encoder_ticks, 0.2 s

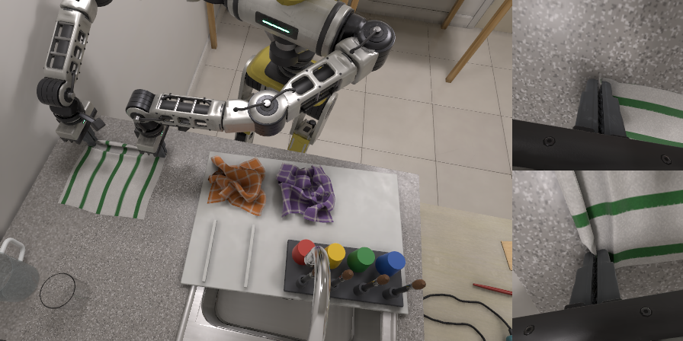R joints 102 48 -124 73 -74 69 -89, 520 -354 184, 0 0 -100, 94 34 0, 2. L joints 79 -21 -87 47 78 -88 -2, 443 -161 183, 0 0 -100, 94 34 0, 2. Torso joints 444. Base. Camera 730 299 1011, -41 -22 -89, -52 85 3
3206,2590,640,2883,1201,2832,1031,2,2945,1813,1056,2585,2932,1051,2021,2,444,0,0,2048

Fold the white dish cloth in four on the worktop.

3209,2591,640,2885,1201,2837,1032,0,2946,1817,1059,2593,2933,1047,2024,0,444,0,0,2048
